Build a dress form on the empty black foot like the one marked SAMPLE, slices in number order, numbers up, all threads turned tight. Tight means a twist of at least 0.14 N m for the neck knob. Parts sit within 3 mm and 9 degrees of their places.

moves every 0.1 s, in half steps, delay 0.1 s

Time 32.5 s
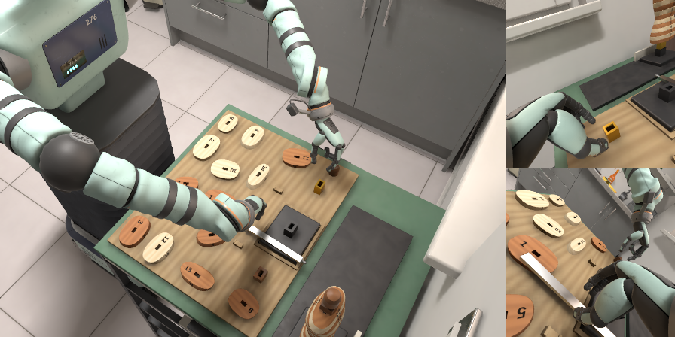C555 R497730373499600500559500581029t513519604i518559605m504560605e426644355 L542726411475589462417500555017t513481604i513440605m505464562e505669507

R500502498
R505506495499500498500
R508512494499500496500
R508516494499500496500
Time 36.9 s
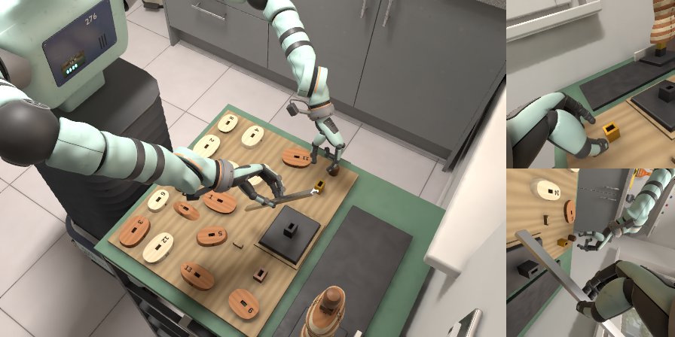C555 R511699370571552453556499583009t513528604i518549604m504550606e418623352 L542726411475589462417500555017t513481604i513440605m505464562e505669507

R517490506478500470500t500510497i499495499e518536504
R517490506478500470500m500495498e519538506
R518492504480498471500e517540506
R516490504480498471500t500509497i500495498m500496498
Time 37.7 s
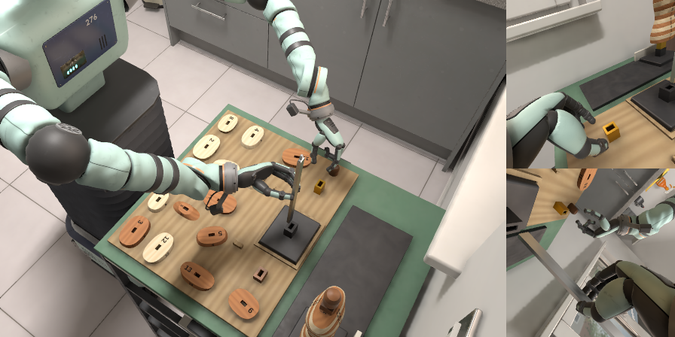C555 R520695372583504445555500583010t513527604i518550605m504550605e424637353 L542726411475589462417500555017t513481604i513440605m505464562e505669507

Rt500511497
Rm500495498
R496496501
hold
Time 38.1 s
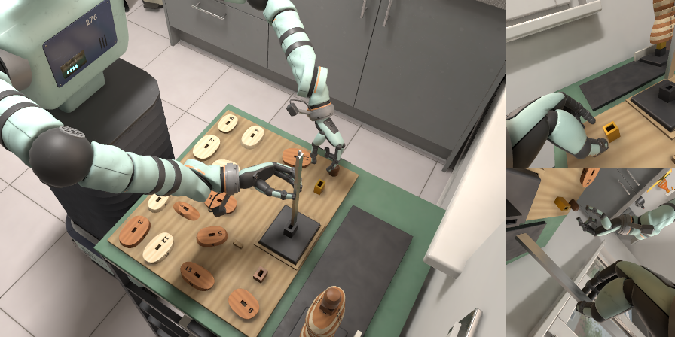C555 R520694372583500444556500583010t513528604i518550605m504550605e425639353 L542726411475589462417500555017t513481604i513440605m505464562e505669507

R496500501t499509497i499495499
R496502501500498502500i499496499
R498504501m500496498
R496506501501498502500t499508498
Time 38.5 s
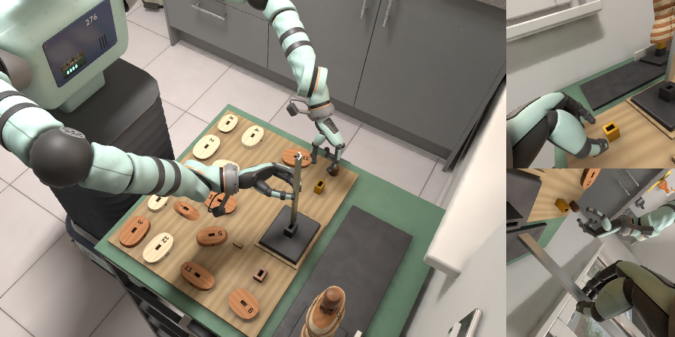C555 R520695372584501445555500584010t513528604i518550605m504550605e425639353 L542726411475589462417500555017t513481604i513440605m505464562e505670507

R495506503501498502500
R496504501500498502500
Rt499508498
Rt499507498i500496499
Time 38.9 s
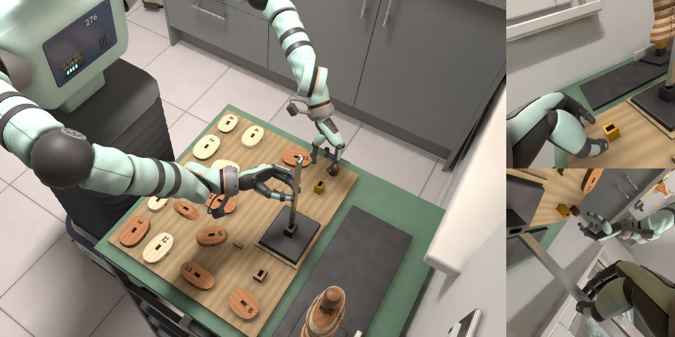C555 R520697372584502446554501584010t513527604i518550605m504550605e425640353 L542726411475589462417500555017t513481604i513440605m505464562e505669507

Ri500497499m500497499
Rt499506498
hold
R498496501500500502500
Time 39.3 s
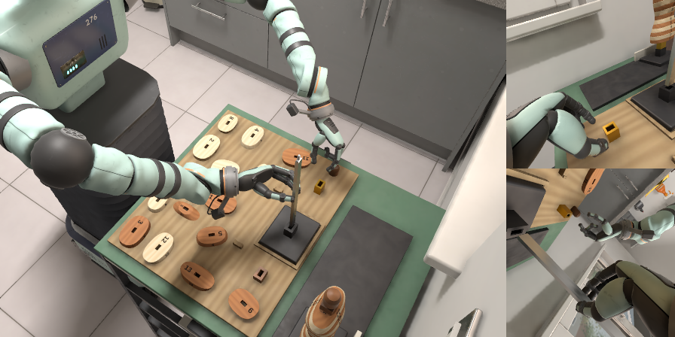C555 R520698372584502446554501584010t513527604i518550605m504550605e425640353 L542726411475589462417500555017t513481604i513440605m505464562e505669507

R498496501499502504500
R498494501499502504500t499507498e508492510
Rt499508498i500496499m500496499
R498496501498502501500
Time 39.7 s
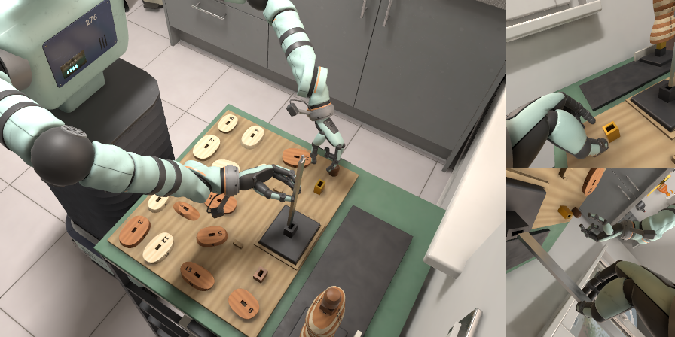C555 R520697372584504446554503584010t513527604i518550605m504550605e425638354 L542726411475589462417500555017t513481604i513440605m505464562e505669507

hold
R496496499500500500500
Rt498506498i500497499
Rt498505498
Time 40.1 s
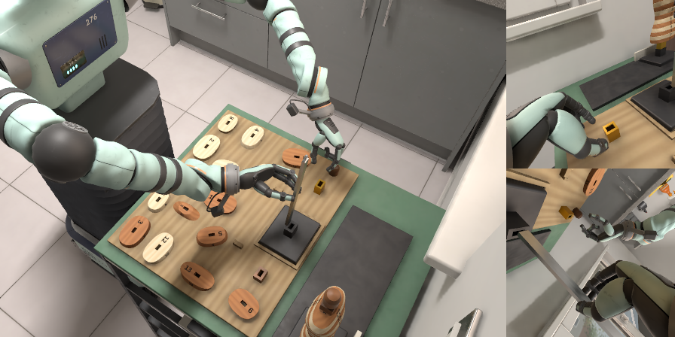C555 R520698372583504445555504584010t513527604i518550605m504550606e426638355 L542726411475589462417500555017t513481604i513440605m505464562e505669507

Rt498504499i500498499m500497498
R498496501499498498500
R498496500497498495500t499506498
R496496499497498493500t499508498i499497500m500497499
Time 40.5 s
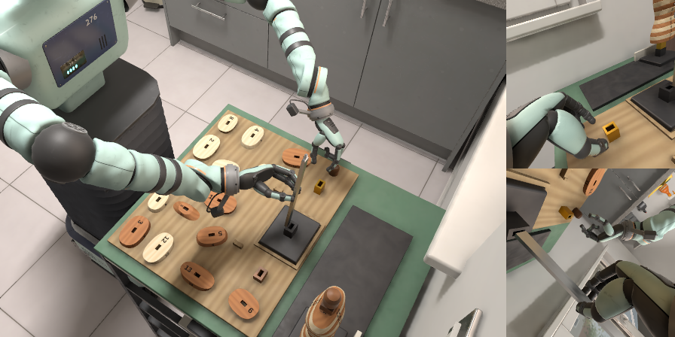C555 R520698372584504446554504584011t512527604i518550605m504550605e426638355 L542726411475589462417500555017t513481604i513440605m505464562e505669507

R496498499497496493500t500509497i499496499m500496498
R496498499497496493500t500510497i499494498
R496496499497498493500t500509498i500495498
Rt499508498
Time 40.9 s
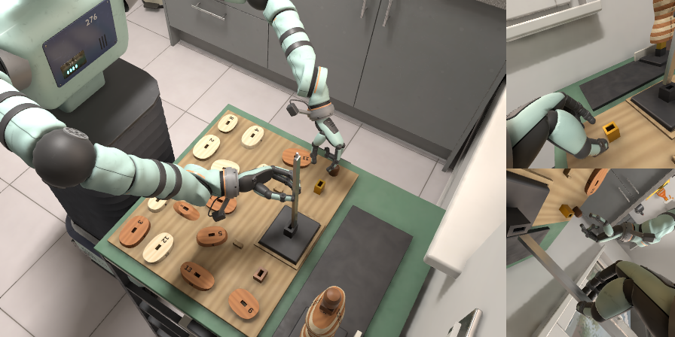C555 R520698372585499448552503585010t513528604i518550605m504550605e425641354 L542726411475589462417500555017t513481604i513440605m505464562e505669507

hold
hold
R498496501501500502500t500507498i500497499m500496499
R498496501503502505500
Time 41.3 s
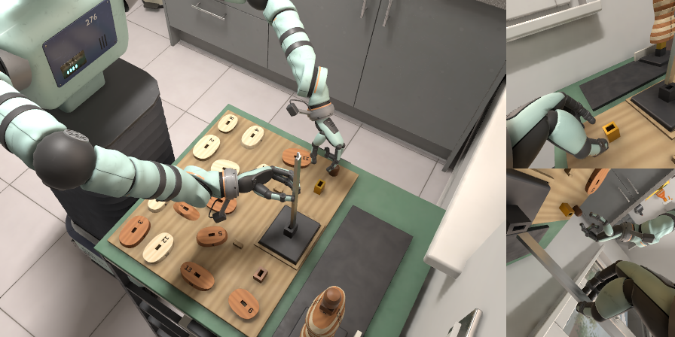C555 R520698372585497448552503585010t512527604i518550605m504550605e425641354 L542726411475589462417500555017t513481604i513440605m505464562e505669507

R498496501503504505500m500497499
R498494501503502505500t499506498
Ri499497499
R498496500t499505498
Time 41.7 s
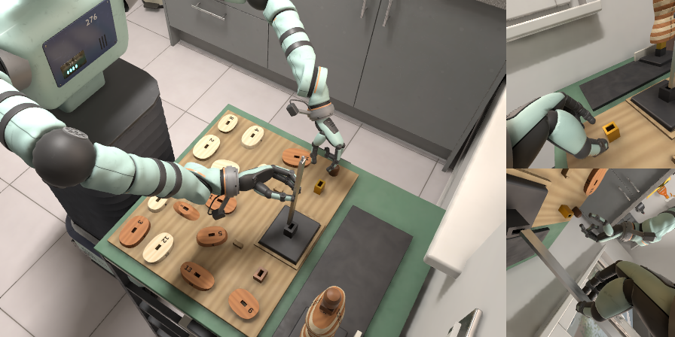C555 R520698373584501446553503584010t513527604i518550605m504550606e425640354 L542726411475589462417500555017t513481604i513440605m505464562e505669507

Rt499506498
Rt500507498
Rt500510497i500495498m500496498
R496494499498500500500t500511497i500494498m500495498
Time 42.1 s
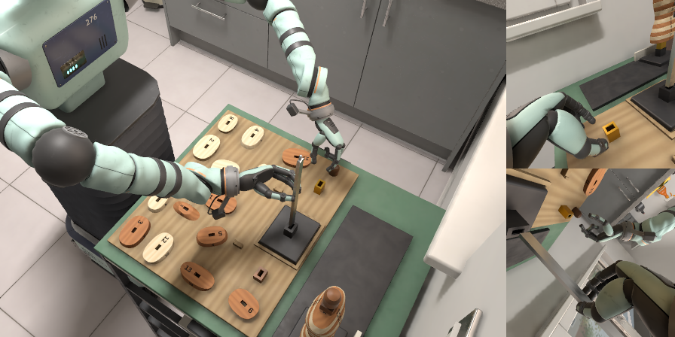C555 R520698372584502447553503584010t513527604i518550605m504550605e425640354 L542726411475589462417500555017t513481604i513440605m505464562e505669507

hold
R496496499496500499500t500512496
Rt500511497
R498496500499500498500t500510497
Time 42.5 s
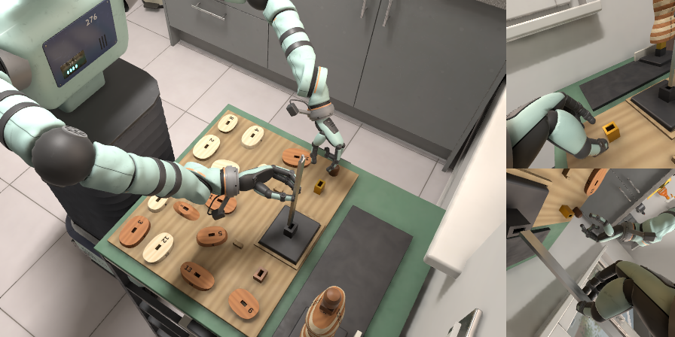C555 R520698372585501447553505584010t513528604i518550605m504550605e425639354 L542726411475589462417500555017t513481604i513440605m505464562e505669507

hold
Rt500509497
Ri500495498
Rt500508498i500496499m500496498
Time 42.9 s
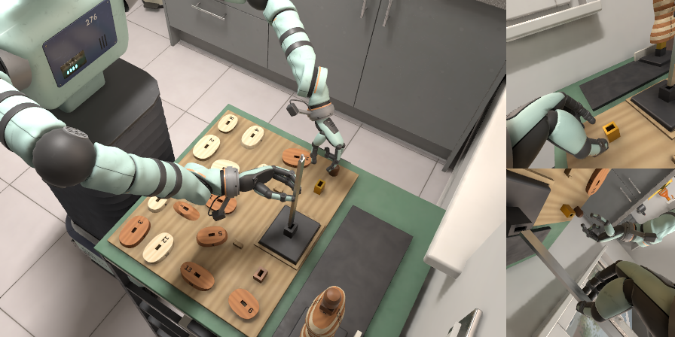C555 R520698372585500447553505584010t513528604i518550605m504550605e425640354 L542726411475589462417500555017t513481604i513440605m505464562e505669507

R496498501
R496500501499498498500t500509497
R496504499
R496510499499498498500e507514506
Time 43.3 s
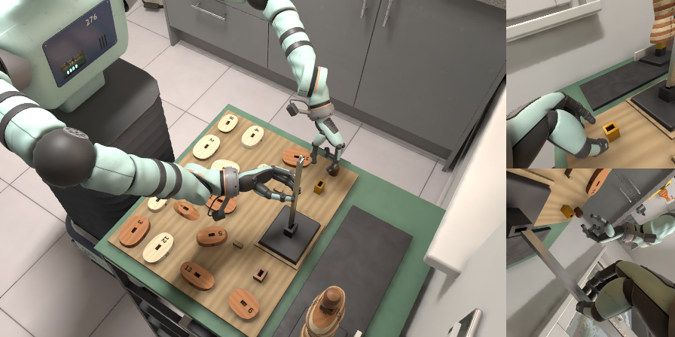C555 R520698372585499447553505585010t513528604i518550605m504550605e425641354 L542726411475589462417500555017t513481604i513440605m505464562e505669507

R496516501t499507498
R496522501t500508497i499495498
R496528499t502509497i499494498
R498528500
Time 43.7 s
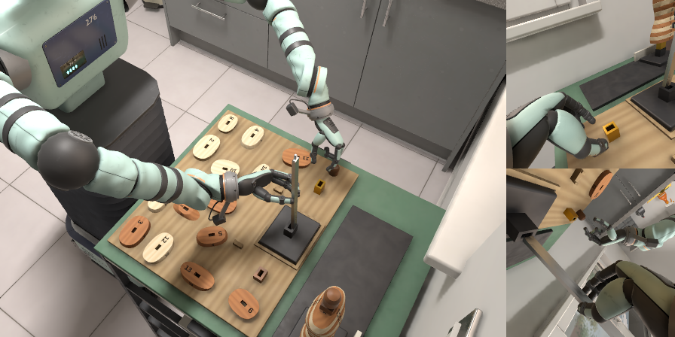C555 R520701372585497448552505585010t510527604i518550605m504550605e426644354 L542726411475589462417500555017t513481604i513440605m505464562e505670507

R498520500t504512497i500494498m500495498
R498514500t504513496i500492498
Rt504514496m500494498
R496502501t504513496
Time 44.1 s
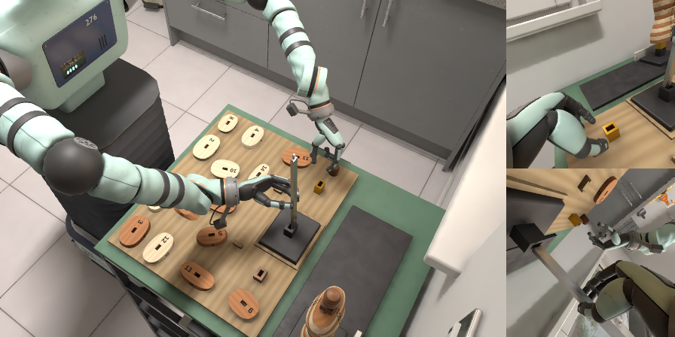C555 R520706372585497448552505585010t511528604i518550605m504550605e426648355 L542726411475589462417500555017t513481604i513440605m505464562e505670507

Rt504512497i499493498m500495498
Rt504510497i499494498
Rt504507498i500496498m500497498
R498496500t504506499i500497499m500497499
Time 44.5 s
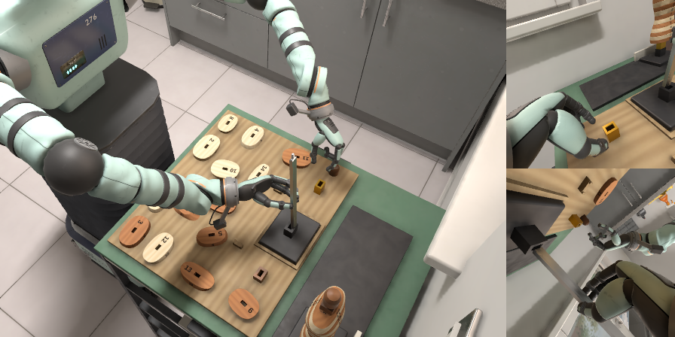C555 R520706372585497448552505585010t511528604i518550605m503549605e426648355 L542726411475589462417500555017t513481604i513440605m505464562e505670507

R498488500t504505499i500498499m500498499
R498476500t503507498i500497499e501480502
R498466501t501507498
R496460501t499506498
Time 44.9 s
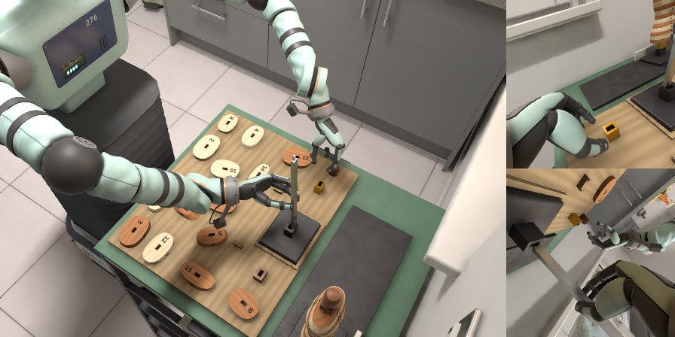C555 R520704372585498448552505585010t515527604i518550605m503549605e426646355 L542726411475589462417500555017t513481604i513440605m505464562e505670507

R496462501t498507498i500495498m500497499
R498470501t497508498i499494498
R498480500
Rt498509497i499494498
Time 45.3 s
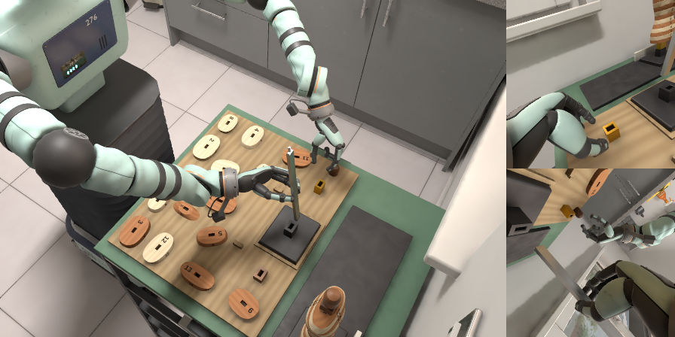C555 R520697372585498448552505585010t515528604i518551605m503549605e425640354 L542726411475589462417500555017t513481604i513440605m505464562e505670507

hold
Rt498508498i500495499
hold
hold
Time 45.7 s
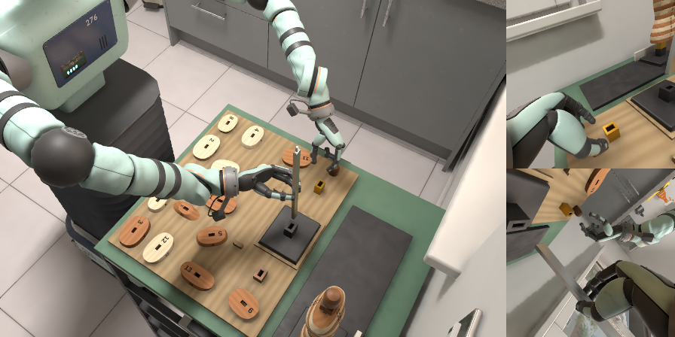C555 R520696372585498448552505585010t514528604i517551605m503549605e425639354 L542726411475589462417500555017t513481604i513440605m505464562e505670507

R496498499t498507498m501497499
R498502500498500501500t498505498i500497499
R498510500497500505500t498504499i500498499m501498499
R498514500497500505500t498503499i500499499
